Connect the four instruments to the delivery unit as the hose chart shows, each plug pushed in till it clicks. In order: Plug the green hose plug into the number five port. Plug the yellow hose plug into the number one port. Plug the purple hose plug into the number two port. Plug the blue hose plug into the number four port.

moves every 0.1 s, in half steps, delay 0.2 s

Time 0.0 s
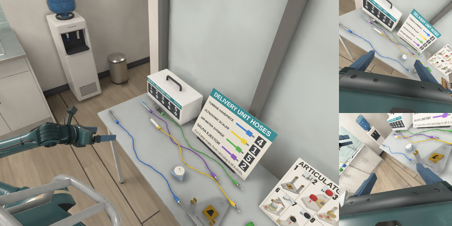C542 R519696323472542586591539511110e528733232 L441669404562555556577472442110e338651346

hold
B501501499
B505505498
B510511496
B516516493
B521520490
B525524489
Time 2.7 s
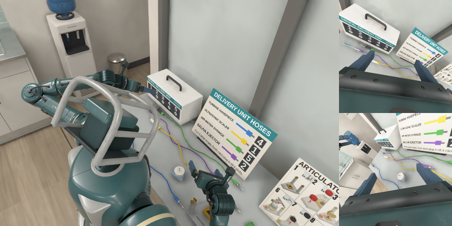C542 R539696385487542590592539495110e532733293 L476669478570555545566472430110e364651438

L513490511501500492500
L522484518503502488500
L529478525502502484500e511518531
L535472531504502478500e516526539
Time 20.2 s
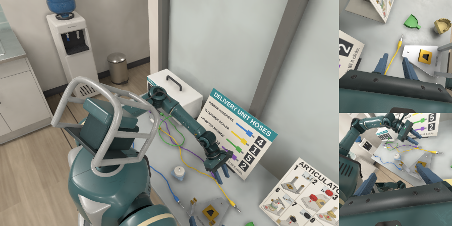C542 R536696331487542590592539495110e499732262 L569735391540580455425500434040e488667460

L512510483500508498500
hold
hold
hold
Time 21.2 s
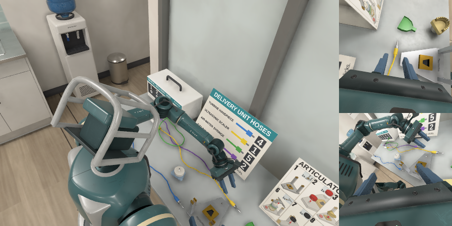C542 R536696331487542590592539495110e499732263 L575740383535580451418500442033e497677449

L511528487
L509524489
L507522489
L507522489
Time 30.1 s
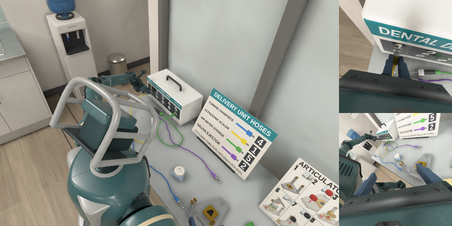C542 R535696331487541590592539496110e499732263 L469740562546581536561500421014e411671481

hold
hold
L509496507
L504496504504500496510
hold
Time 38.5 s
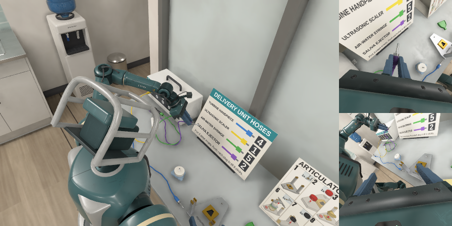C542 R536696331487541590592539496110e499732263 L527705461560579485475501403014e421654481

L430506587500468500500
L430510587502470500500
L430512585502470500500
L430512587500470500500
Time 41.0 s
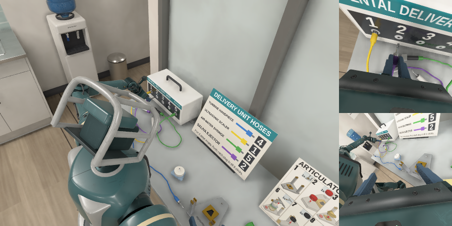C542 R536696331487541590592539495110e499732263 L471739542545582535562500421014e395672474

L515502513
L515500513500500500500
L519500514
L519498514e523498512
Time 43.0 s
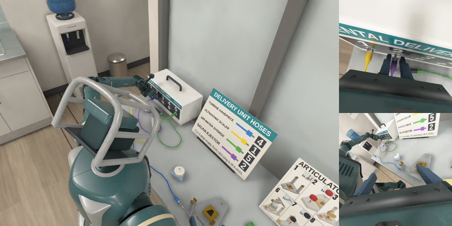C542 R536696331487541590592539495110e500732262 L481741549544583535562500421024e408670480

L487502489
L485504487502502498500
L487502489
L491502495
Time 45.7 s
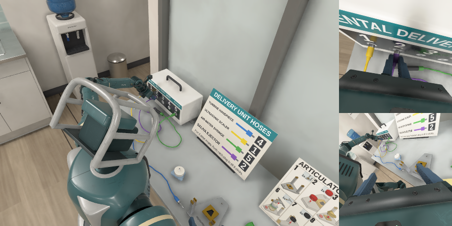C542 R535696330487541590592539496110e500733262 L479741548545583535562500421014e407670479

hold
L511498509
L506498503506500495510
L504496504
hold
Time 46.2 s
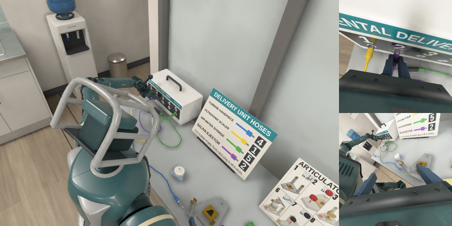C542 R536696331487541590592539495110e500733262 L479741549545582535561500421014e406670479

L500500500
L500498498500500498516
L493480493
L488456481
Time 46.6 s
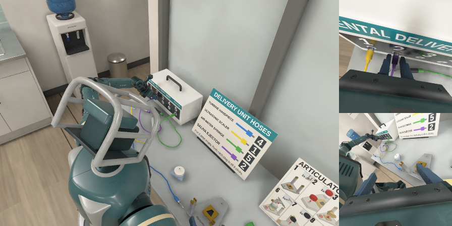C542 R536696331487541590592539495110e500733262 L480741549546581536561500421024e406670479

L490436461
L494432444500502500500
L504444435500508500500
L513466432498516500500
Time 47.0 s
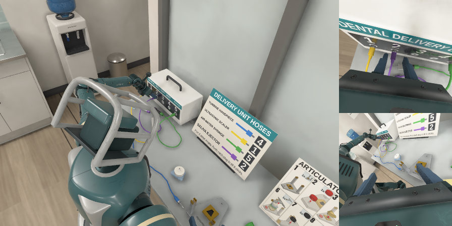C542 R536696331487541590592539495110e500732262 L477730543547581536561500421040e395671474

L523484429498526502500
L531494425498532502500
L538498414500534502500
L543502403500532502500
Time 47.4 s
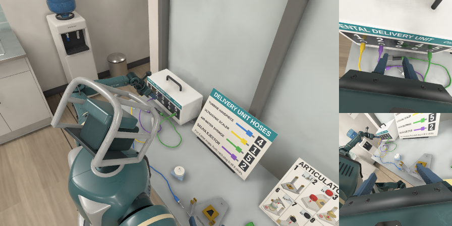C542 R536696331487541590592539495110e500732262 L480724530550581531552501414040e391673472

L546502397498530502500
L546502397498530502500
L546504399498530502500
L546504399500532502500
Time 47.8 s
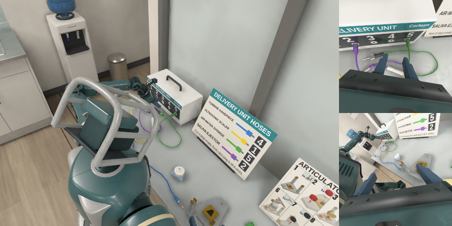C542 R536696331487541590592539495110e500732262 L490723507555582517527502404040e391672471

L546502401500530502500
L548502401498530502500
L548502399498530502500
L548502399500530500500e551484523
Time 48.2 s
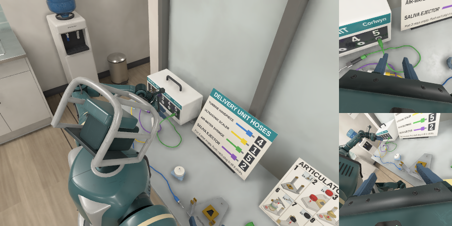C542 R536696331487541590592539495110e500732262 L500724485556583505505502400040e397671475

Re494496503 L546502401500530500500e559478524
L546502401498530502500
L544502401500530502500
L544504399500530502500
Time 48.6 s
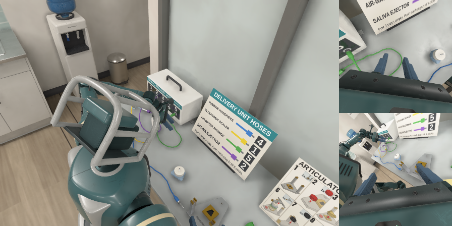C542 R536696331487542590592539495110e499732263 L510725464555583492483502402040e409667480

L542502401500532502500e586480516
L542502401500532502500e590478511
L536504412500534502500e585484504
L528508419500536502500e578488498
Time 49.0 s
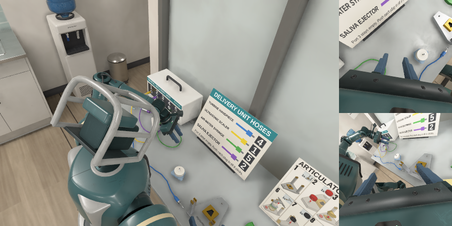C542 R536696331487542590592539495110e499732263 L519725442550584480460502408040e428663483

L524508421500532502500
L520512416500526502500
L505516407498522502500
L488520401498520500500
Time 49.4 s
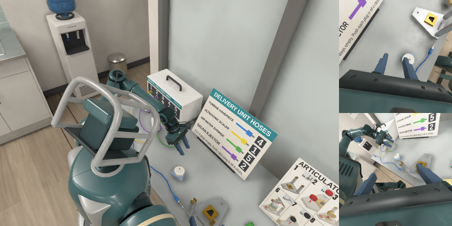C542 R536696331487541590592539495110e500732262 L525727424542585469439501421040e446661482

L466524401500518500500
L449524409500518500500e545510488
L440524418498520502500e537514488
L443524427498518502500e537520486
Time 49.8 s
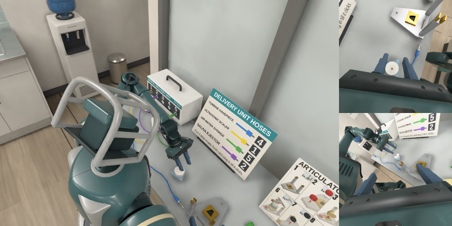C542 R536696331487541590592539495110e499732262 L521732403536586463428501431040e458663479

L456522440500516502500e539520484
L474514458500512500500e529512489
L488508479e514510495
hold
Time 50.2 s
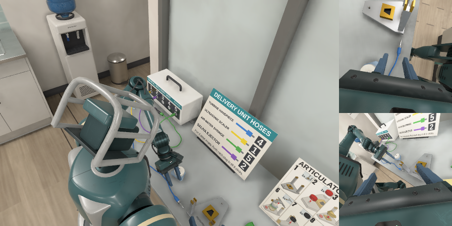C542 R536696331487541590592539495110e500733262 L511736390531586459421500439040e464666477

hold
hold
L505520491
L511540485500498500500
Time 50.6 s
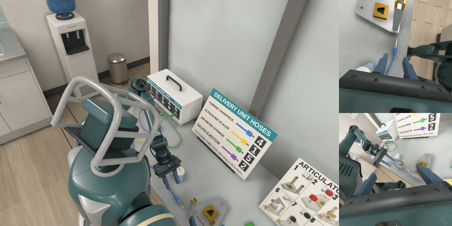C542 R536696331487541590592539495110e499732262 L510737387530586458419500441040e466667476

L514552481
L516556478502498500500e534544479
L514552481e530538479
L513540485500498500500e520532482
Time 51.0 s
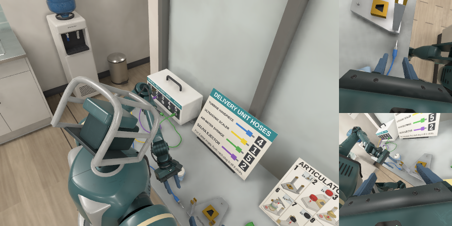C542 R536696331487541590592539495110e499732262 L512744384531586458420500440040e470674474

L509534487
L507528489
L505516493
hold
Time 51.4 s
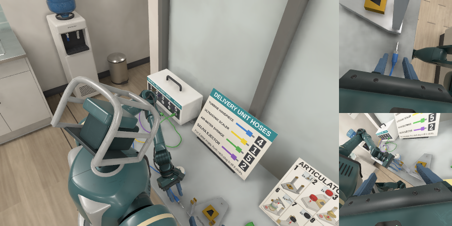C542 R536696331487542590592539495110e499732262 L515754380531586459421500439040e476683469

hold
L500500500500500500460
hold
hold
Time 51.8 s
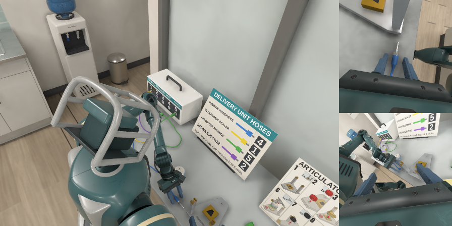C542 R536696331487541590592539495110e499732262 L515756380531586459421500439040e476683469

hold
hold
hold
hold
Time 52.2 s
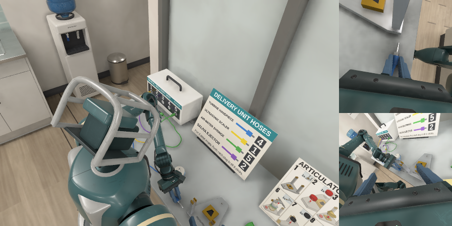C542 R536696331487541590592539495110e499732262 L515756380531586459421500439014e476683469

hold
L511480511
L524458524500498500500
L534446541500492500500
L538442557500486498500e472440523
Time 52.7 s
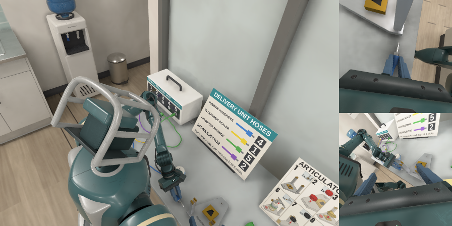C542 R536696331487541590592539495110e499732262 L517753381531586459421500439014e476682469

L543436570500480498500e461444528
L542436576498478498500e452448525
L540434580498478498500e448452523
L532432579500478498500
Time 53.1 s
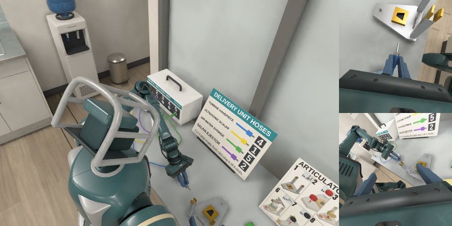C542 R536696331487541590592539495110e499732263 L526738396537585463430500429014e467667476

L518428583500474498500
L506426584500472498500
L497432587500472496500
L491438589498472498500
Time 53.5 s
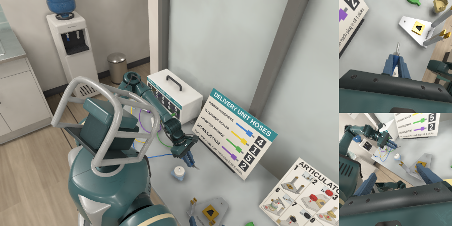C542 R536696331487541590592539495110e499732263 L530723414545584470444500417014e453659480

L483446592498472498500e418488508
L479454596500470498500e420492504
L477464593500466498500
L477474589500464500500
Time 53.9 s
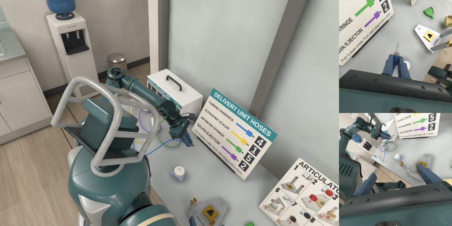C542 R536696331487541590592539496110e499732263 L527711434552583480463500407014e435657483

L475482589500464500500
L471490589500464500500
L467496594500464500500
L463502596502464500500
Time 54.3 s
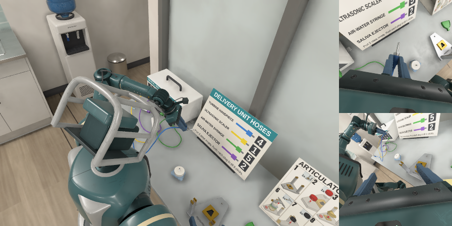C542 R536696331487541590592539495110e499732262 L521707453556583494489500401014e421660482

L461510598500462500500
L459516596500462500500
L459520589502464500500
L462522580502464500500
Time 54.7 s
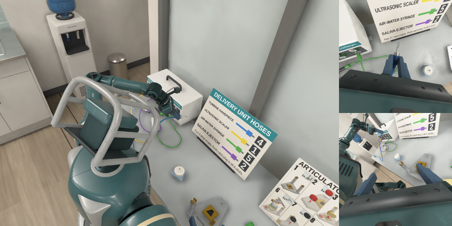C542 R536696331487541590592539495110e499732262 L513708474555583509517500401014e409665480

L465524572500464500500
L466528566500464500500
L462538566500470500500
L457548569498478502500
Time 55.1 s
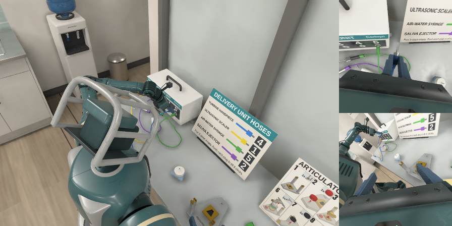C542 R536696331487541590592539495110e499732262 L505714491551583524543500410014e403668478

L450558567498484502500
L450568563498486504500
L458574558498486504500
L467572553498488504500
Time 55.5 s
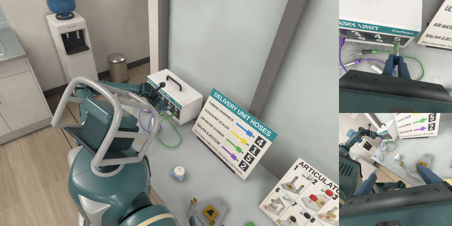C542 R536696331487541590592539495110e499732262 L495726505545584530555500417014e398670476

L480560540498490502500
L491542527500492502500
L495522513
L500506502500500500500
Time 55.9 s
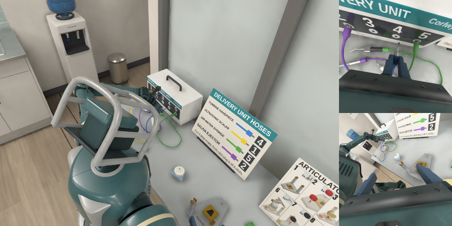C542 R536696331487541590592539495110e499732262 L490739514541585533562500422014e400671476

hold
L500498500
L500500502
L507504509500498500500
L514508515
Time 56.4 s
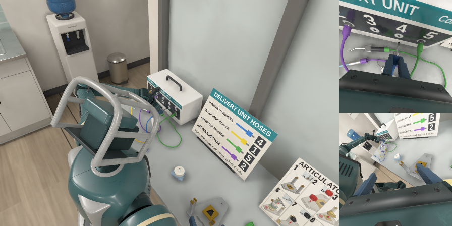C542 R536696331487541590592539495110e499732262 L490740515541585533562500422014e400671477

L516506517500498500500
L516502515
L515498513
L517498512
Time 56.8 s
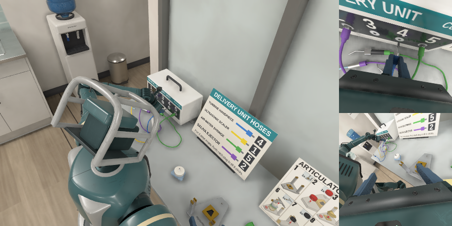C542 R536696331487541590592539495110e499732262 L493741518540585533563500423014e404671478

L520498516
L520498516
L520498518504500498500
L524496520
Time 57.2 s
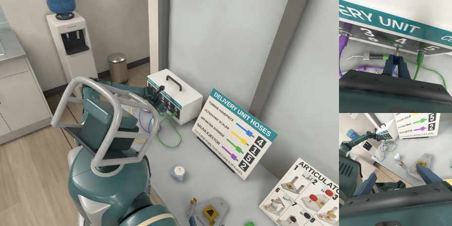C542 R536696331487541590592539495110e499732262 L496741520540586533563500422014e407670480

L526496524506500495500
L531496527
L527496526505498493500
hold
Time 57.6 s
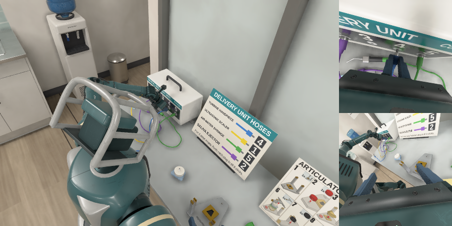C542 R535696330487541590592539496110e499732262 L499741522540586533563500422014e412670481

L514496515
hold
L513496513
L509496509
L505496506505500493510
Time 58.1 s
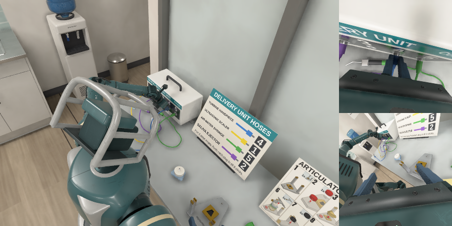C542 R535696331487541590592539496110e499732262 L500741523540586533563500422014e412670481

L502496504
hold
hold
L498496498500500500516
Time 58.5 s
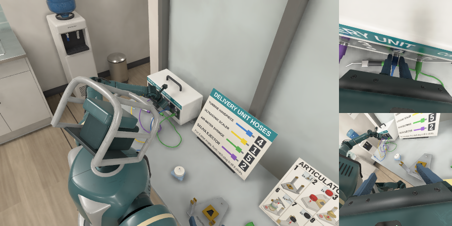C542 R536696331487541590592539495110e499732263 L501740523542584534563501422024e411671481

L493478495
L487454491
L476432484500498500500
L470414477500498498540
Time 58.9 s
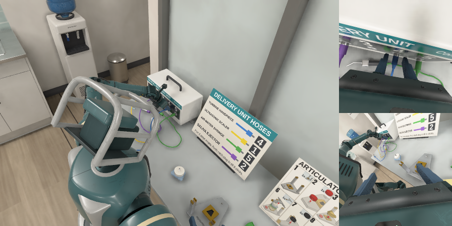C542 R536696331487541590592539495110e499732262 L500737523542584534563501422040e408670480

L465410471
L461412468
L458416466
L461426468
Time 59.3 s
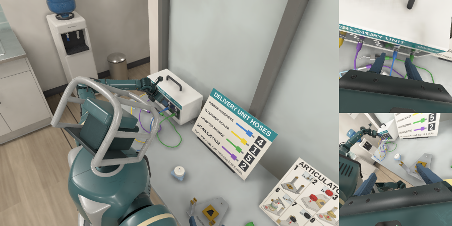C542 R536696331487541590592539495110e499732262 L494721518542584535564500423058e400670477

L467442475
L476460482
L489480489
hold
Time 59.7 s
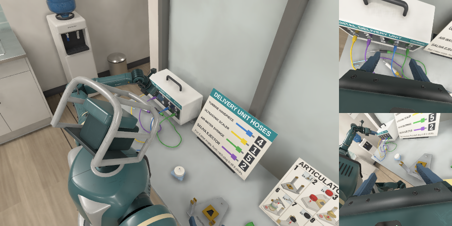C542 R536696331487541590592539495110e499732262 L485705511542583535563501423080e391670472

hold
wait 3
L500502500
hold
hold
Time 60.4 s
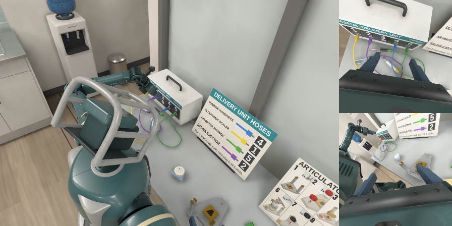C542 R536696331487541590592539495110e499732262 L484703510542584535563500423080e390671471

hold
hold
hold
hold
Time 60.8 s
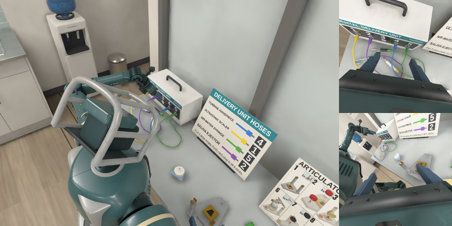C542 R536696331487541590592539495110e499732262 L484703510542584535563500423080e390671471

hold
hold
hold
hold
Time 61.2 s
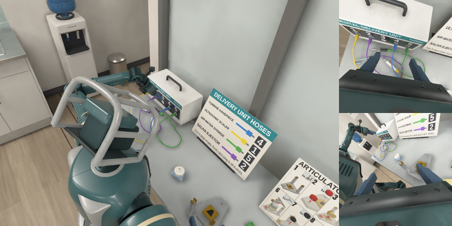C542 R536696331487541590592539495110e499732262 L484703510542584535563500423080e390671471

done
